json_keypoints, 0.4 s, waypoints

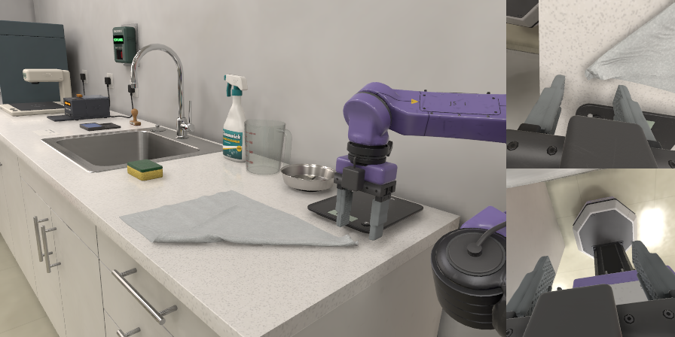R 353 63 1061, 0 0 -100, 0 -100 0, 94. L 149 467 948, 0 0 -100, 0 100 0, 59. Camera -431 117 1238, 64 71 -28, 75 -66 3
{"right": {"points": [353.1, 62.6, 1181.2, 352.8, 119.8, 1061.3, 352.7, 5.8, 1061.2]}, "left": {"points": [148.9, 467.7, 1067.7, 149.2, 507.2, 947.7, 148.8, 427.8, 947.8]}}

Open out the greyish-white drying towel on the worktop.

{"right": {"points": [352.9, 62.8, 1181.4, 352.6, 119.9, 1061.5, 352.5, 5.9, 1061.4]}, "left": {"points": [111.4, 602.3, 1112.3, 122.6, 640.3, 992.2, 99.9, 564.1, 992.3]}}
